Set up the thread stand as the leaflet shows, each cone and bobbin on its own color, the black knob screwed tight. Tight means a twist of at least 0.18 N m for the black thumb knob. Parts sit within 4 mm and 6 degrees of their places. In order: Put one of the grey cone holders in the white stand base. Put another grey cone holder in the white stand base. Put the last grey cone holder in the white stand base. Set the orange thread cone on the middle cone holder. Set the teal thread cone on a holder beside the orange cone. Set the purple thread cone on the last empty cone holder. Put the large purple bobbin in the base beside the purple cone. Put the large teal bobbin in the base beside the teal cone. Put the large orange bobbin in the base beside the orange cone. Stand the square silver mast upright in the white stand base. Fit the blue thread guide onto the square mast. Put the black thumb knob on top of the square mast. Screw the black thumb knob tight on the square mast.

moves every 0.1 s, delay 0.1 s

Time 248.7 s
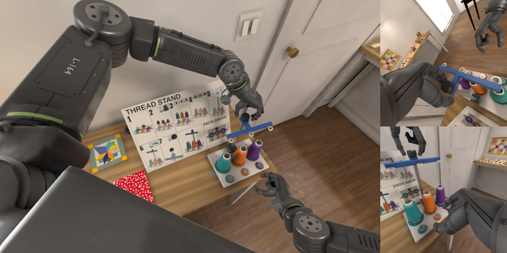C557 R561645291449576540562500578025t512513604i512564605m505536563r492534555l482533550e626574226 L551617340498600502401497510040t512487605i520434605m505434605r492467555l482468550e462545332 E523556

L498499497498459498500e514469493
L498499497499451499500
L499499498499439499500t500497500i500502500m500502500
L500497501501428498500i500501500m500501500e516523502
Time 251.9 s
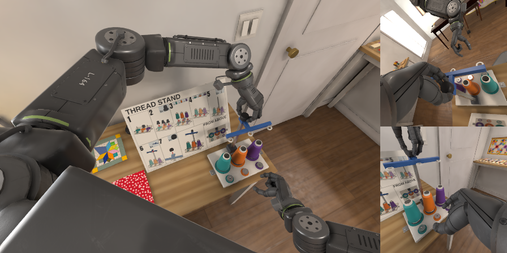C557 R561645291449576540562500578025t512513604i512564605m505536563r492534555l482533550e626574226 L550617339499600501427499569024t513479604i520442605m505443605r492465548l482466543e467556331 E523556

Lt500502500i500499500m500498500
Lt500502500i500498500m500497500
Lt500502500i500497500m500497500
Lt500503500i500497500m500496500r500500501l500500501
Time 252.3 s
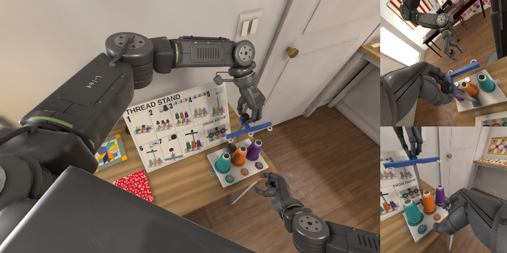C556 R561645291449576540562500578025t512513604i512564605m505536563r492534555l482533550e626574226 L550617339500600500438500578028t513482604i520440605m505441605r492465548l482466543e471558330 E523556

Lr500501504l500502502
Lr500501503l500501504
Li500499500l500501503
Lr500500502
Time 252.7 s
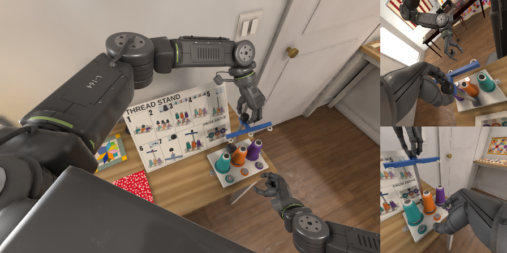C557 R561645291449576540562500578025t512513604i512564605m505536563r492534555l482533550e626574226 L550617339500600500438500578034t513484604i520438605m505437605r492466551l482467546e471558330 E523556

Ll500500501
Ll500500501
Lr499500503l500500503
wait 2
L498500499500477501500t500503500i499497500m500497500
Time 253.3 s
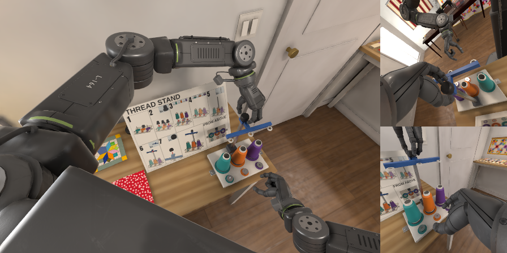C557 R561645291449576540562500578025t512513604i512564605m505536563r492534555l482533550e626574226 L550617339500600500438500578034t513484604i520437605m505437605r491466555l482467550e471558330 E523556

L498500499501454501500e465482506
L498500500501434501500m500497500
L498499498500428499500i500499500e473445503
L499498497499436497500t500501500
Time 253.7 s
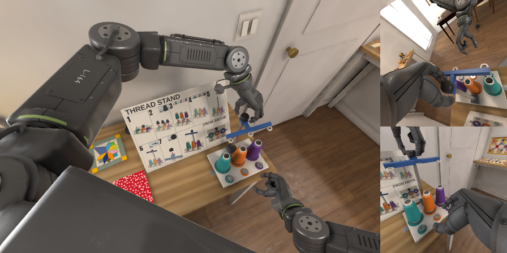C557 R561645291449576540562500578025t512513604i512564605m505536563r492534555l482533550e626574226 L550618340497600502410496544040t513487604i520434605m505434605r491466555l482467550e464554332 E523556

L500497496499447496500e516428491
L499498497499457497500e528435486
L498498497499463499500e523455488
L497500496498459500500e502496499
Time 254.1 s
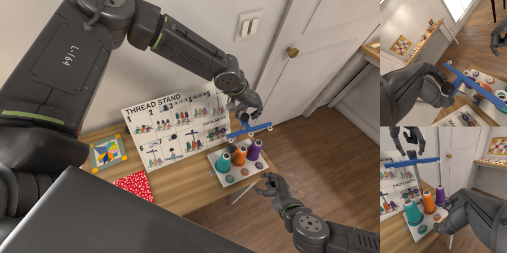C556 R561645292449576540562500578025t512513604i512564605m505536563r492534555l482533550e626574226 L551617340499600501401499488040t513487604i520434605m505434605r491466555l482467550e465534330 E523556

L497499498499446499500e494524506
L499498501501433498500t500499500i500501500m500501500
L500496504503424497500t500494500i500503500m500503500r500500499l501500499e519528502
L502495503503433497500t500498500m500502500r501500500l501500500e529519498
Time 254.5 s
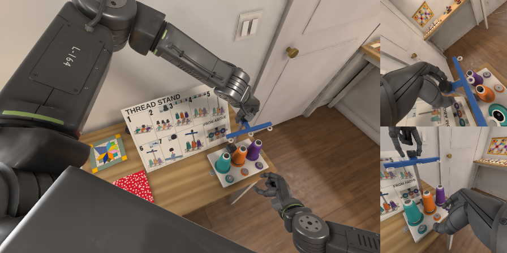C557 R561645291449576540562500578025t512513604i512564605m505536563r492534555l482533550e626574226 L550618339498600498428497431038t513486604i520435605m505435605r491466555l482467550e468537331 E523556

L501496500502455498500t500497500i500502500e524510497
L501497499502476499500t500493499i500504499m500504499r500500499l500500499
L499499499t500498500i500501500m500501500r499500500l500500501
Lt500494499i500504499m500503499r500500499l500500499
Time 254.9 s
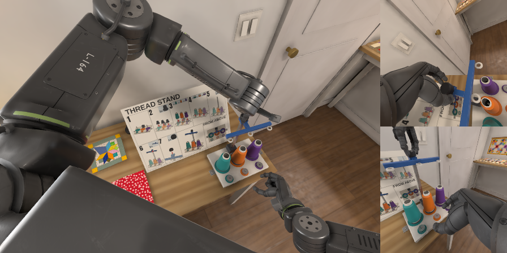C556 R561645292449576540562500578025t512513604i512564605m505536563r492534555l482533550e625574226 L550617339500600500459500409029t513480604i520439605m505438605r492466555l482467549e473539330 E523556

Lt500498500i500504500m500503500r500500501l500500501
Lt500497500m500504500
Lt500503501i500498501m500504501
Lm500504500
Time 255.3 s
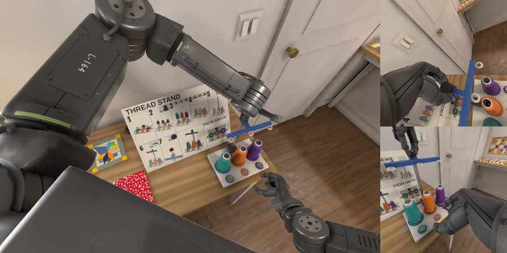C556 R561645292449576540562500578025t512513604i512564605m505536563r492534555l482533550e626574226 L550617339500600500460500408026t513480604i520441605m505441605r492466555l482467550e473539330 E523556

Lt500501500i501500500m501500500
Lt500494499i500504499m500501499l500500499
Lt500492498i500505499m500501499r500500498l500500498
L498499499500512500500t500493499
L499499499499534500500m500503499r500500497l501500498e480495503
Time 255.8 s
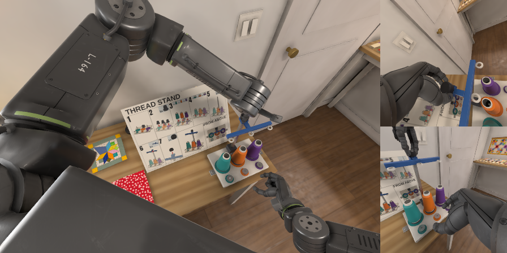C556 R561645292449576540562500578025t512513604i512564605m505536563r492534555l482533550e626574226 L550617339500600500460500408025t513480604i520442605m505442605r492466555l482467549e473539330 E523556

L498499499499556500500t500494499i499503499l501500498
L498500499499570500500t500493498i499504499m500504499r500500498e474482501
L497500499500570500500t500492498r500500498l500500498
L498498501500561498500t500491498i500505499m500505499r500500498l500500498e498478496
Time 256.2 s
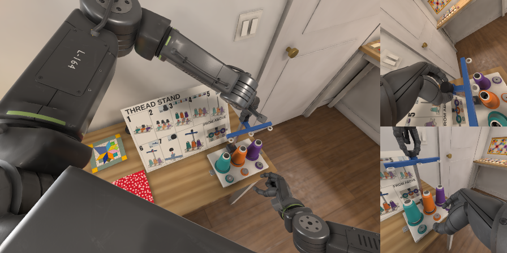C556 R561645292449576540562500578025t512513604i512564605m505536563r492534555l482533550e626574226 L550617339498600499419497442024t513479604i520442605m505443604r492467552l482467547e466535331 E523556

L500498502501550497500t500490498r500500498e492501501
L502498503501543497500t499490498r500500498l500499498
L501498502501545498500r500499498
L499498501500553499500i499505499l500499498
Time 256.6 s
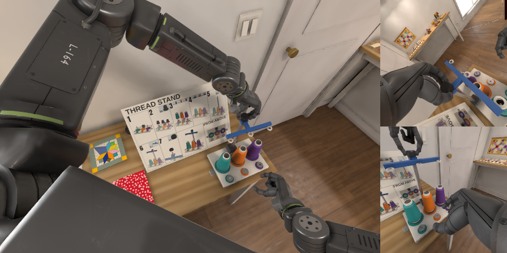C556 R561645292449576540562500578025t512513604i512564605m505536563r492534555l482533550e626574227 L550617339498600500401498487023t514479604i520443605m505443605r492467550l482467545e464534331 E523556

L497499499499562499500
L498499499498570498500
L499498498498569497500t499493498i499503499m500503499r500499499e539538493
L500498497498552497500t500498500i500501500m500501500r499500500
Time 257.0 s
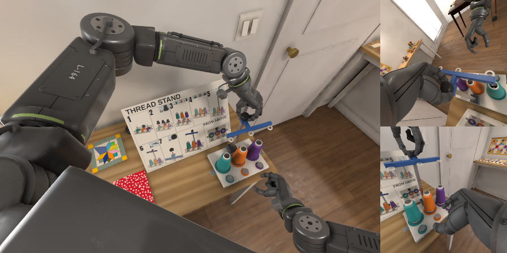C557 R561645291449576540562500578025t512513604i512564605m505536563r492534555l482533550e626574226 L550617340497600501414497551023t514479604i520442605m505443605r492466549l482466543e466555331 E523556

Lt500501500i500499500m500499500r500500501l500500501
Lt500502500i500499500m500498500r500501501
Lt499502500i500498500m500498500
Lt499502500i500497500m500497500
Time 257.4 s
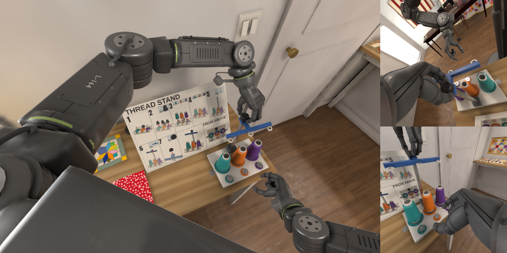C557 R561645291449576540562500578025t512513604i512564605m505536563r492534555l482533550e625574226 L550617339500600500437500578027t514481604i520441605m505441605r492466549l482466544e471558330 E523556

Lt500503500m500497500
Lt500503500m500497500r500500502l500501502
Li500499500
Lt499501500i500499500r500499504l501502503
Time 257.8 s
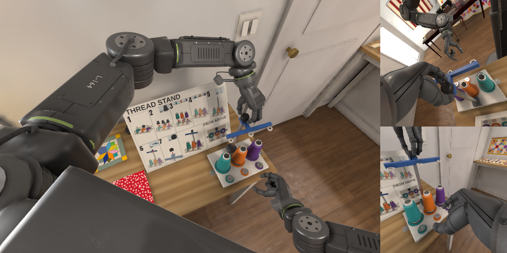C556 R561645291449576540562500578025t512513604i512564605m505536563r492534555l482533550e626574226 L550617339500600500438500578032t514483604i520438605m505438605r492466549l482466544e472558330 E523556

Lr500500503
Lr500500504l501501502
Li500499500r500500502
Lr500500502l500500501
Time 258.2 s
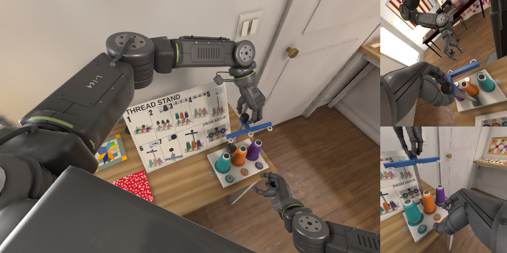C556 R561645291449576540562500578025t512513604i512564605m505536563r492534555l482533550e626574226 L550617339500600500438500578034t513484604i520438605m505437605r492466554l482468548e472558330 E523556

Ll500500501
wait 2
L498500499500477500500t500503500i500497500m500497500l500499501
L498500500500454501500e465485506
L498500500501434501500t500503500m500497500
L498498498500428499500e473444503
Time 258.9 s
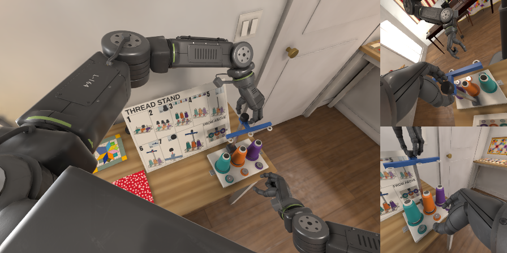C557 R561645291449576540562500578025t512513604i512564605m505536563r492534555l482533550e625574226 L550618339499600501426499567038t513486604i520435605m505435605r492466555l482467550e467557331 E523556

L499498497500435497500
L499497496499447496500
L498498497499457497500e525437487
L498498497498462499500e519461490
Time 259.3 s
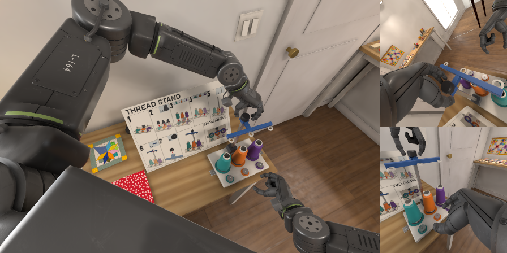C556 R561645291449576540562500578025t512513604i512564605m505536563r492534555l482533550e626574226 L551617340498600502400498504040t513487604i520434605m505434605r492466555l482467550e463539331 E523556

L497499497498456500500
L498499498499444499500t500499500
L499498501501432498500t500498500
L501496503503424497500t500494499i499503500m500502499r500500499e525522500
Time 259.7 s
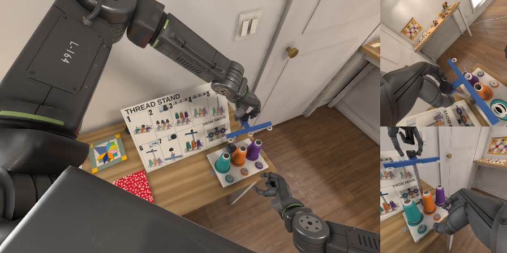C556 R561645292449576540562500578025t512513604i512564605m505536563r492534555l482533550e625574226 L549618338497600498408496461040t513487604i520434605m505434605r492466555l482467550e466531330 E523556

L502495502503435497500t500497500i500503500m500503500r499500500e531515497
L502496500503457498500t500498500i500501500m500501500e524509497
L500498499502478499500t500494500i500503500m500503500r500500499l500500499e514505498
Lt500500501i500500501m500500501r500500501l500500501
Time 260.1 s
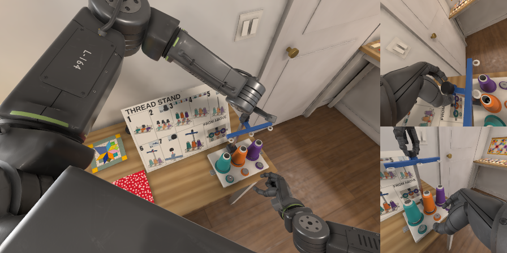C556 R561645292449576540562500578025t512513604i512564605m505536563r492534555l482533550e625574226 L550617339500600500456500410035t513483604i520436605m505436605r491466555l482467550e473537330 E523556

Lt500496500i500503500m500503500r500500499l500500499
Lt500499500r500500501l500500501
Lt500495500i500506500m500505500
Lt500495500i500505500m500505500
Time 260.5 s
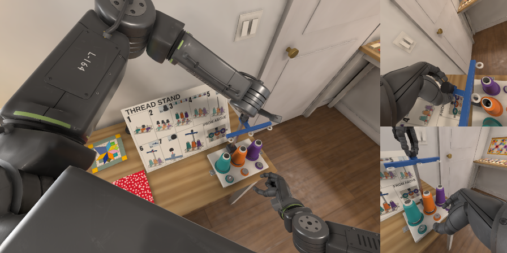C556 R561645292449576540562500578025t512513604i512564605m505536563r492534555l482533550e626574226 L550617339500600500460500408029t513480605i520439605m505439605r491466555l482467550e474538330 E523556

Li500505500m500505500
Lt500498499i500501499m500501499
Lt500493498i499503499m500502499r500500499l501500499
Lt501488497i499504499m500503499r500500497l501500498
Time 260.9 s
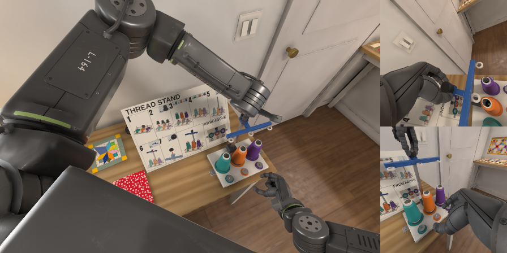C556 R561645292449576540562500578025t512513604i512564605m505536563r492534555l482533550e626574226 L550617339500600500460500408025t513479605i520442606m505441605r492466556l482467550e474538330 E523556

Lt501487497i499506499m500505499
Ll501500498
L499499499500514500500i499507499m500506498r500500498l501500498
L499499500500536500500r500500498
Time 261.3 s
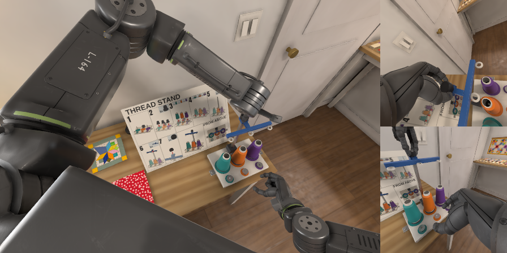C556 R561645292449576540562500578025t512513604i512564605m505536563r492534555l482533550e626574226 L550617339500600500458500409023t513477604i520442605m505441605r492466553l483467548e474538330 E523556

L499500500499557500500r500500498l500500498e469492504
L497500499499569500500e470491503
L497500499499569500500r500500498l500500498e481486500
L498499500500561499500e491490499
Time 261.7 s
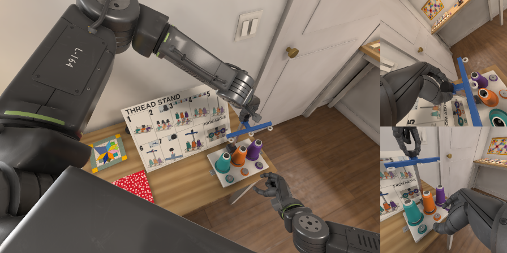C556 R561645292449576540562500578025t512513604i512564605m505536563r492534555l482533550e626574226 L550617339498600499418497442023t513478605i520442606m505442605r492467551l482467546e467536331 E523556

L501498502501552497500
L502498503501546497500t499488497r500499498l500499498
L501499502500550498500
L499499500499558499500
